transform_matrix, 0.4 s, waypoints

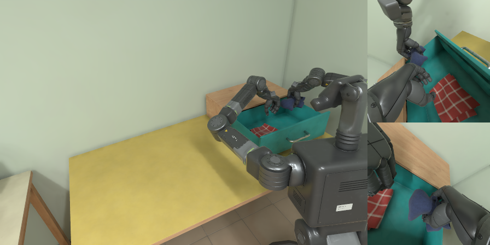R 628 -133 166, 0 0 -100, 98 20 0, 20, tips 15 27 124, 21 62 126, 4 63 125, -12 57 121, -27 59 109. L 563 19 168, 0 0 -100, -33 94 0, 28, tips 15 -25 124, 21 -68 125, 4 -68 125, -13 -69 122, -28 -71 110. Base. Camera -492 523 857, 84 -2 -54, -8 -99 -9
right matrix: -0.199 0.980 -0.003 0.628 0.980 0.199 -0.002 -0.133 -0.001 -0.003 -1.000 0.166; gripper: 0.020; thumb: 0.015 0.027 0.124; index: 0.021 0.062 0.126; middle: 0.004 0.063 0.125; ring: -0.012 0.057 0.121; little: -0.027 0.059 0.109
left matrix: -0.943 -0.332 0.004 0.563 -0.332 0.943 -0.001 0.019 -0.004 -0.003 -1.000 0.168; gripper: 0.028; thumb: 0.015 -0.025 0.124; index: 0.021 -0.068 0.125; middle: 0.004 -0.068 0.125; ring: -0.013 -0.069 0.122; little: -0.028 -0.071 0.110
base: 0.000 0.000 0.000

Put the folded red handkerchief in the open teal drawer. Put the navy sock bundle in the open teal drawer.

right matrix: -0.198 0.980 -0.003 0.628 0.980 0.198 -0.002 -0.133 -0.001 -0.003 -1.000 0.073; gripper: 0.017; thumb: 0.015 0.030 0.124; index: 0.021 0.060 0.125; ring: -0.012 0.057 0.122
left matrix: -0.944 -0.331 0.001 0.548 -0.331 0.944 0.000 0.061 0.000 -0.001 -1.000 0.227
